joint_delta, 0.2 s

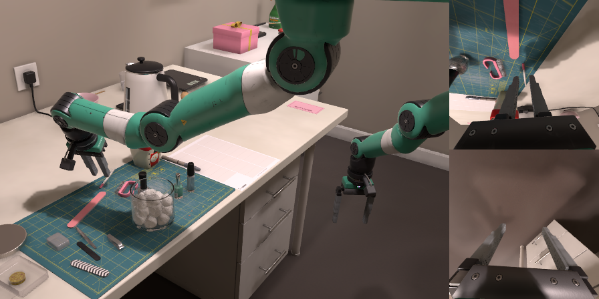R joints -18 44 12 0 -56 18, 389 -76 592, 0 0 -100, 0 100 0, 80. L joints 67 49 46 -154 88 105, 300 631 789, 45 -7 -89, 16 99 0, 22. Torso joints 276. Base. Camera -685 335 1384, 88 -2 -47, -1 -100 3

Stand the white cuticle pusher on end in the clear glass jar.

R500511480500508500500 L500498507500505502500 T488 B500500500
